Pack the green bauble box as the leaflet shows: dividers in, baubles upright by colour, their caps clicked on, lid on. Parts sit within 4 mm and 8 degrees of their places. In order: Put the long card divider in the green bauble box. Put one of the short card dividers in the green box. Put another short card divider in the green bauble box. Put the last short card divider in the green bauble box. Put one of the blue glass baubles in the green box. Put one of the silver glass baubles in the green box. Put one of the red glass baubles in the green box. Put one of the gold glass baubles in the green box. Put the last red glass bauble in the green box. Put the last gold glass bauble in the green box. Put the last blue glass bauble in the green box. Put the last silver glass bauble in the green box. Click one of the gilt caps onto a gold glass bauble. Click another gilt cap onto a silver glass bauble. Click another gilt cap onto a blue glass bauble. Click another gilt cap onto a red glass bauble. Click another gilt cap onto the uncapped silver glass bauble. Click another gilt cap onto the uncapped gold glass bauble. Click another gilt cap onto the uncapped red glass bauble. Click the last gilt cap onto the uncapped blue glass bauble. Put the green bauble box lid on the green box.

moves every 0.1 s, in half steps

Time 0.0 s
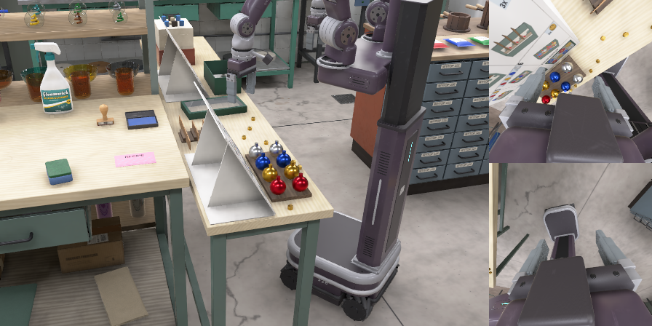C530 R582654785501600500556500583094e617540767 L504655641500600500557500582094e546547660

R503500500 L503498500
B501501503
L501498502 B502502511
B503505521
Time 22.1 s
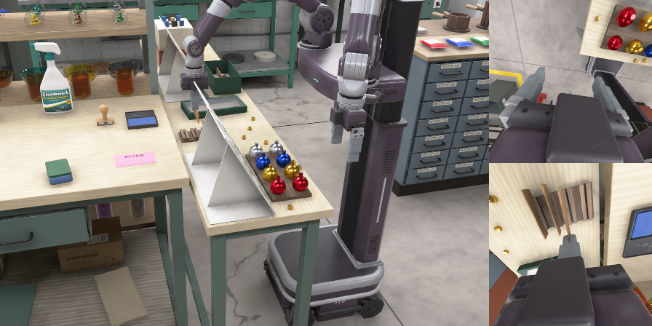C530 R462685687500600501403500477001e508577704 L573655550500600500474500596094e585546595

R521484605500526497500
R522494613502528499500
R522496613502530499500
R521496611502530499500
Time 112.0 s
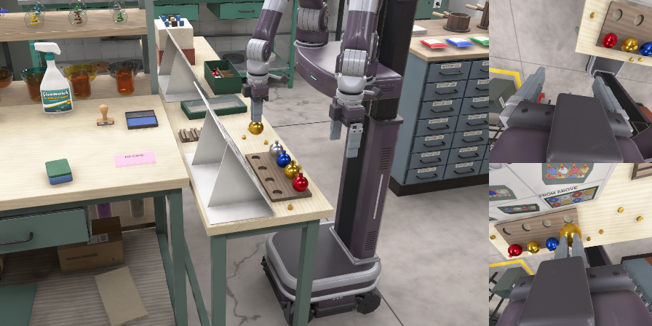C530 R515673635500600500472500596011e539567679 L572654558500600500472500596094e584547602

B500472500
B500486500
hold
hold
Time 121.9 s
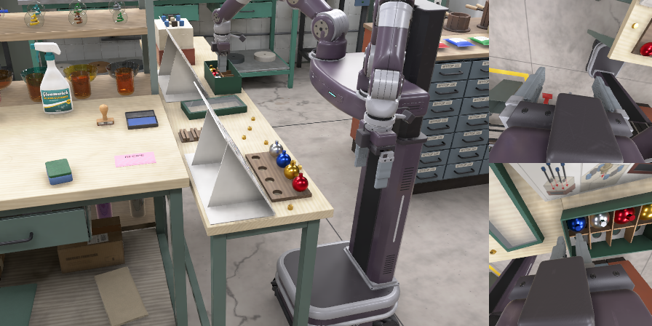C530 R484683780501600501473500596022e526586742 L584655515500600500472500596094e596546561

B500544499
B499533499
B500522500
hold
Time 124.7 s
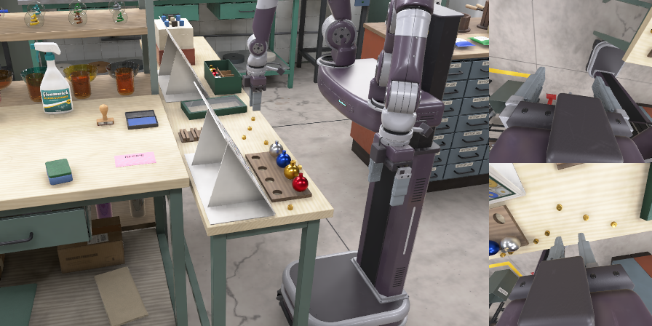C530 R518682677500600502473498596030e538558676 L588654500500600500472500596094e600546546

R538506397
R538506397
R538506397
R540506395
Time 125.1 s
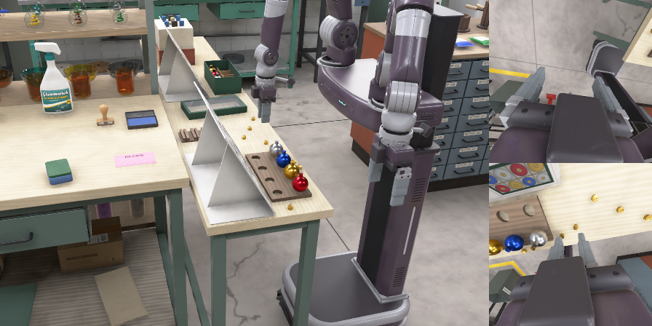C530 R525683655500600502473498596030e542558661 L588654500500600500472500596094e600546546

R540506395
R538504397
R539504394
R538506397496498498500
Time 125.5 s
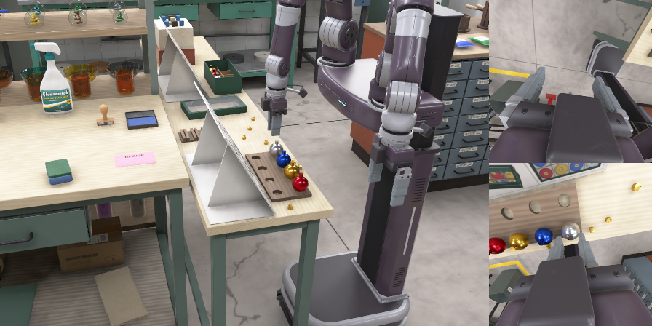C530 R533684633500600503473497596030e549560645 L588654500500600500472500596094e600546546

R540506398
R538504397496500498500
R538504397
R538506397
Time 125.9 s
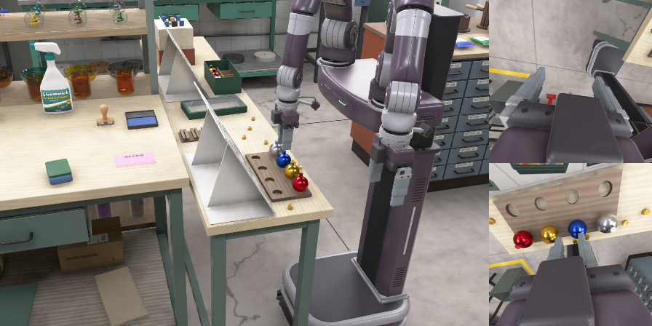C530 R540686611500600502472498596030e555564633 L588654500500600500472500596094e600546546

R540506395
R538504397
R537504401
R531504419
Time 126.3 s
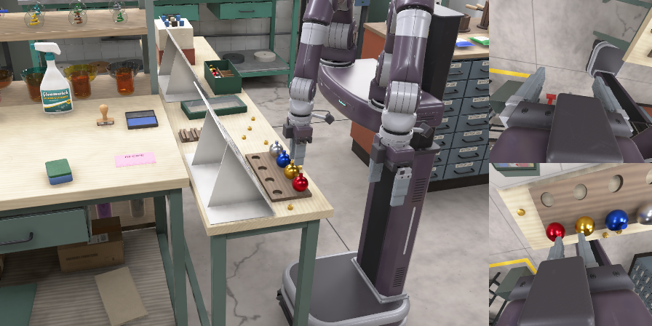C530 R547687589500600502473498596030e562570622 L588654500500600500472500596094e600546546

R522502439
R515500461
R509500479
R504498492
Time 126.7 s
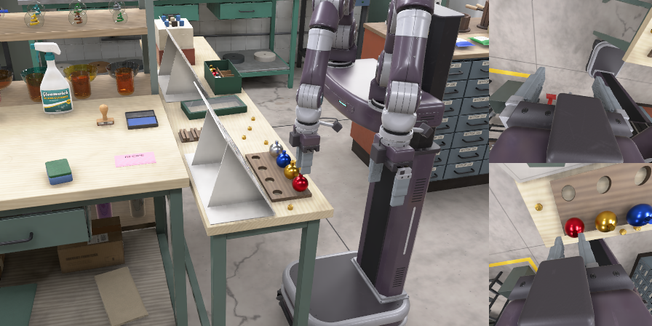C530 R551688579500600501472499596030e564574617 L588654500500600500472500596094e600546546

hold
hold
R501500502
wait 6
R501498504
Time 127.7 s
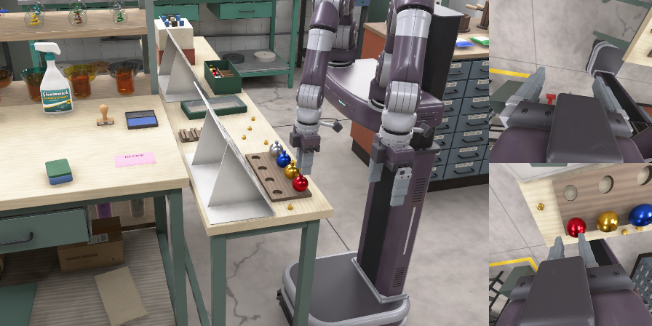C530 R551688579500600501472499596030e564574617 L588654500500600500472500596094e600546546

R500498506
hold
hold
hold
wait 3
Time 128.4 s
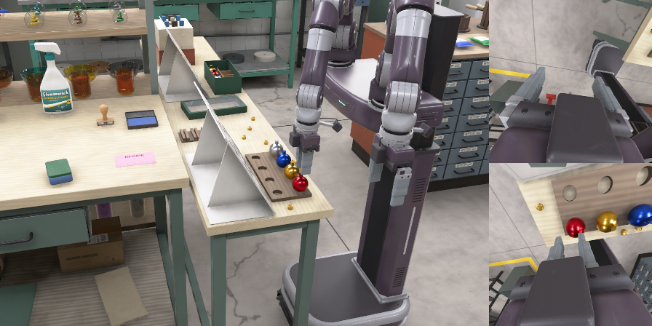C530 R551688579500600501472499596030e564574618 L588654500500600500472500596094e600546546

R499512511
R497524521
R498528520
R499524511
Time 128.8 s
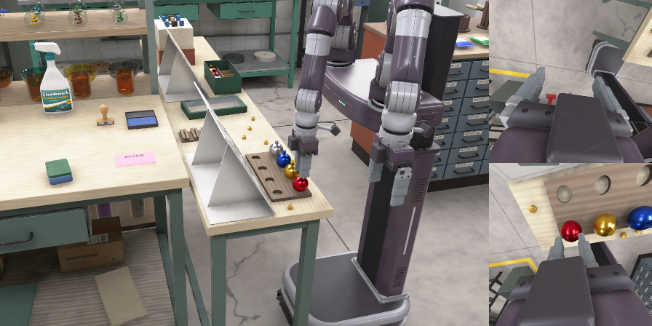C530 R550693582500600501472499596030e563576617 L588654500500600500472500596094e600546546

R500516506
R500508503
hold
hold
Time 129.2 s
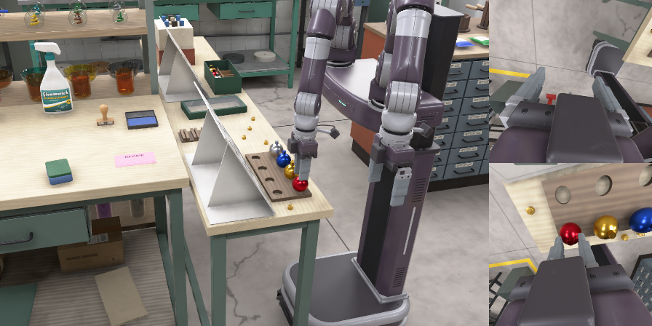C530 R550695582500600501472499596030e563578616 L588654500500600500472500596094e600546546

R501498502500500500480
hold
hold
R500498503500500500497
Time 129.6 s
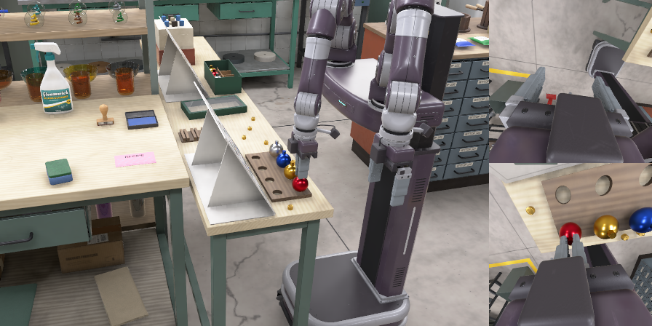C530 R550695582500600501472499596011e563578616 L588654500500600500472500596094e600546546

hold
hold
R501478502
R501454502
R501430502
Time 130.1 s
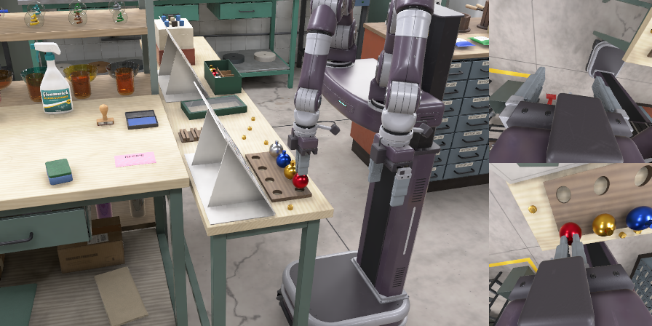C530 R550690582500600501472499596011e563574618 L588655500500600500472500596094e600546546

R501420504
R501428504
R501444502500500500500
R501462502
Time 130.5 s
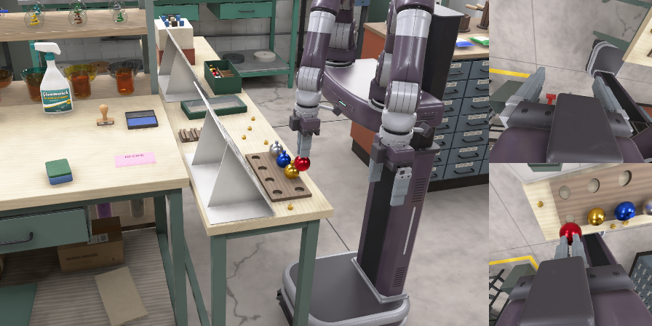C530 R550675582500600500472500596011e565564624 L588654500500600500472500596094e600546546

R501478502
hold
R500496503
R500498503
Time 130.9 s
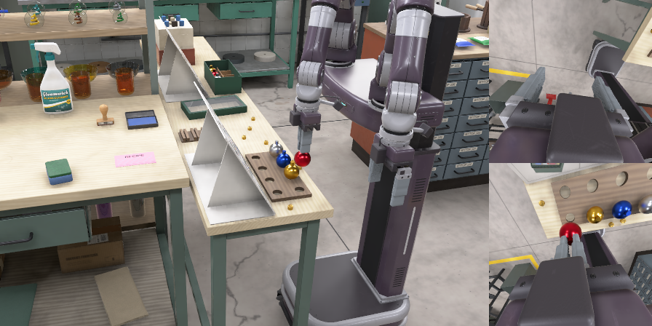C530 R550673582500600501472499596011e566562625 L588654500500600500472500596094e600546546

hold
B500499500
B500490500
B501476501
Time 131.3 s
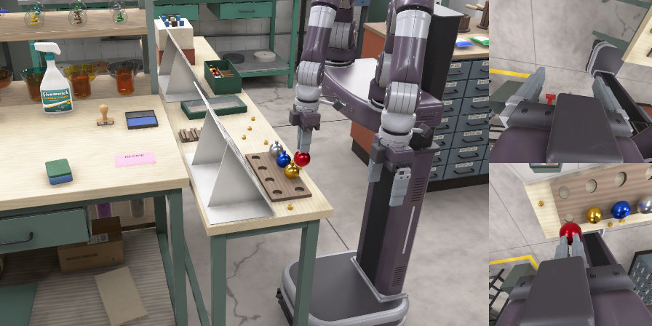C530 R549673584500600501472499596011e565562626 L588655502500600500472500596094e599546547

B501463501
B501460501
B501466501
B500481500
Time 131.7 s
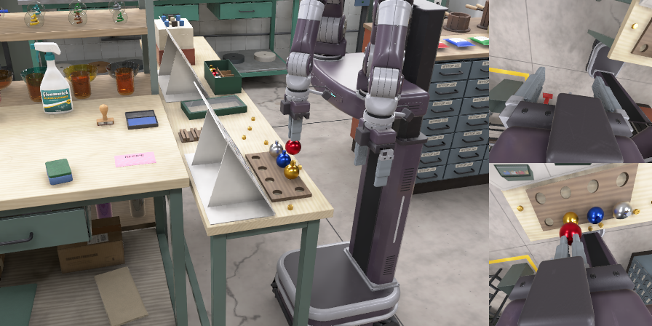C530 R544672601501600500472500596011e561562641 L582653520500600499472501596094e595546562

hold
hold
hold
hold
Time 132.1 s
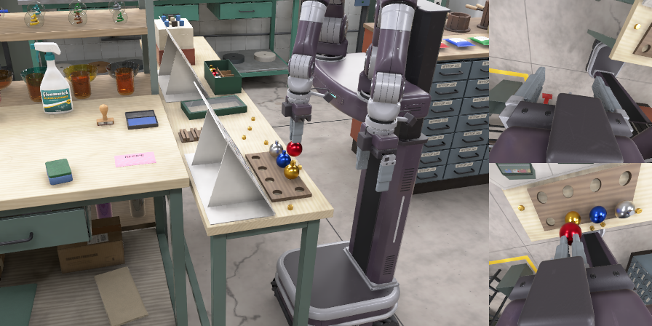C530 R545673598500600501472499596011e561562642 L583655516500600500472500596094e595547563

hold
hold
hold
hold
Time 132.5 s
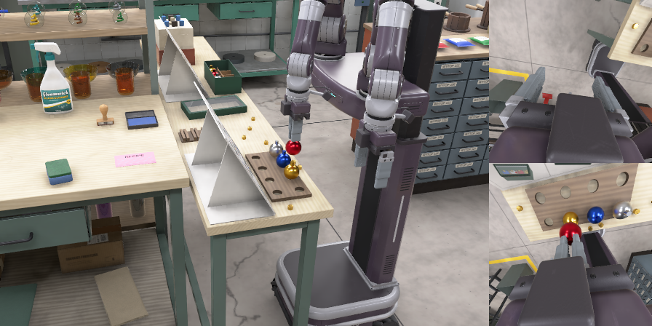C530 R545673600500600501472499596011e560562642 L583654518500600500472500596094e595546563

R499478508
R494460526
R484468558
R476486589
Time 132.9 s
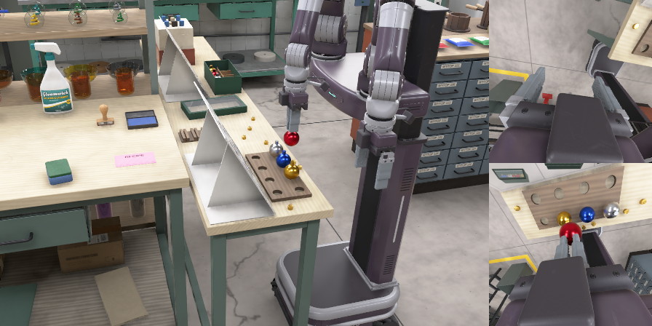C530 R542667608500600500472500596011e560557648 L583654518500600500472500596094e595546563

R470496604
R470500604
R471502605
R471504608
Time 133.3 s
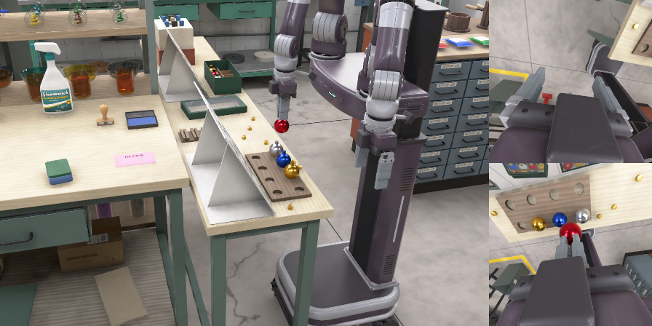C530 R536667630501600500472501596011e557551660 L583655518500600500472500596094e595546563

R470504610
R470502610
R471502608
R471504608
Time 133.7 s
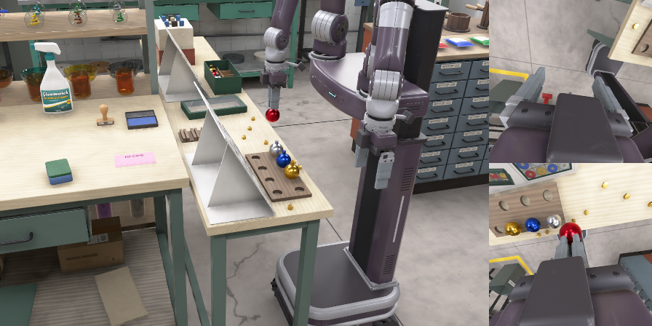C530 R530668653501600499472501596011e554548672 L583654518500600500472500596094e595546563

R470504610
R470502610
R472504610504500502500
R471504611
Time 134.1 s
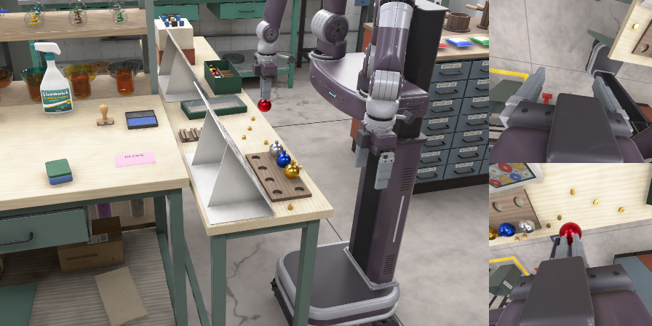C530 R524669675501600499472501596011e550547683 L583654518500600500472500596094e595547563

R471502608
R472502610
R471504611
R471504611
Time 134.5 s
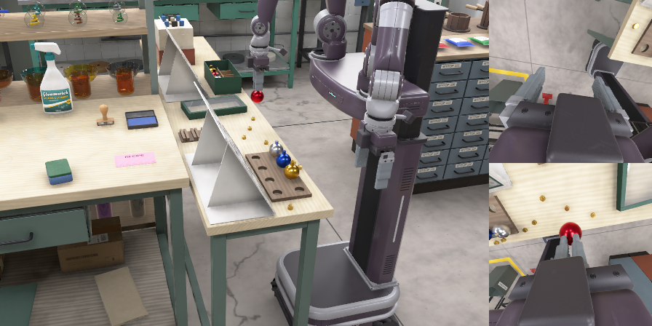C530 R519670698501600499472501596011e546548696 L583654518500600500472500596094e595547563

R474502611
R472502610
R472502610
R471502611
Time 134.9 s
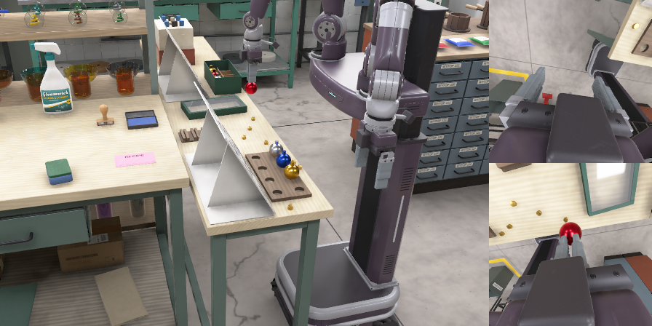C530 R513670721501600499472501596011e543550708 L583654518500600500472500596094e595547563

R472502610
R472502610
R472504610
R472504610 L501498502
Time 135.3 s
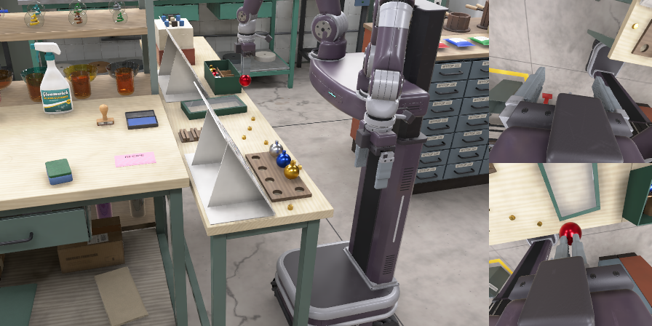C530 R507671744501600499472501596011e539555721 L583654518500600500472500596094e595547563

R471502608
R472502610
R474502609
R474502609
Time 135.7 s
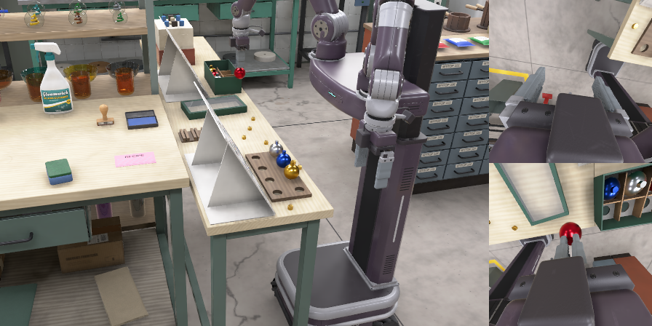C530 R502672767501600499472501596011e537562733 L583654518500600500472500596094e595546563

R474502606
R474502603504500502500
R477502585
R483502564
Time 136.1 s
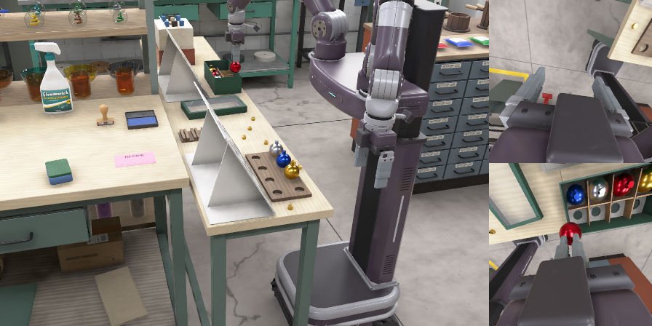C530 R497672787500600500472500596011e534572744 L583654518500600500472500596094e595546563

R491500542
R495498522
R499498508
R500498503
